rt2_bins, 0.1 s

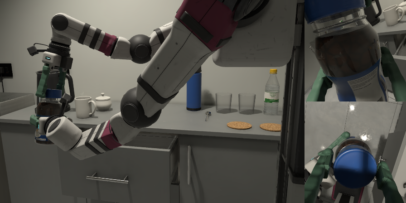R 615 -52 1007, 22 16 -96, -4 -98 -17, 74. L 622 -39 919, 71 -70 -9, -71 -69 -18, 78. Camera 81 683 1157, 26 -94 -21, -96 -26 -2

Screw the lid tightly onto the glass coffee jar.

0 127 128 128 129 138 134 65 128 128 128 128 128 128 80
